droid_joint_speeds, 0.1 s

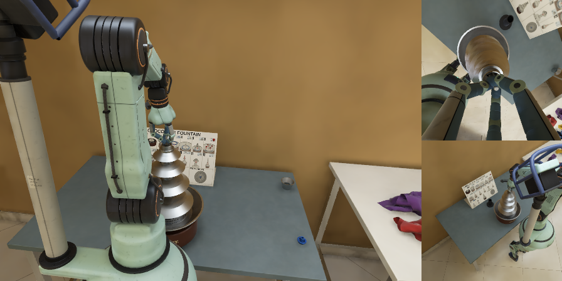R joints -5 -13 127 -6 55 79, 325 10 456, 12 -6 -99, 33 -94 10, 0, tips 0 -4 144, 8 -7 143, 0 10 144. Torso joints 313. Base. Camera -509 -226 913, 88 7 -47, 10 -99 4

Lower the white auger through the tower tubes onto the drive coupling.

[0.00, 0.03, 0.00, 0.00, 0.00, 0.13, 0.88, 0.000, 0.000, 0.000, 0.000, 0.000, 0.000, 0.000, 0.000, 0.000, 0.000, 0.000, 0.000, 0.00]
